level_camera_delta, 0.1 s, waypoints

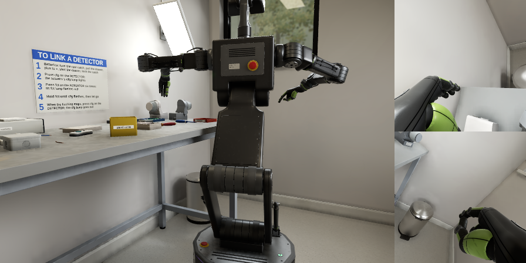R 609 42 1848, -21 96 20, -69 -29 66, 0, tips 33 78 94, 28 110 122, 6 40 64, -10 37 59, -22 37 54. L -214 -31 1930, -7 100 -3, 16 -2 -99, 96, tips 16 12 123, 21 -105 124, 4 -106 125, -12 -106 122, -28 -104 102. Base. Camera 988, 0 12 99, 100 1 0

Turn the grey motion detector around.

R500500500499500500500t500500500i500500500m500500500r500500500l500500501 L511494490500558494500t499501500i501500500m500499501r500500500l500500500 B500500500
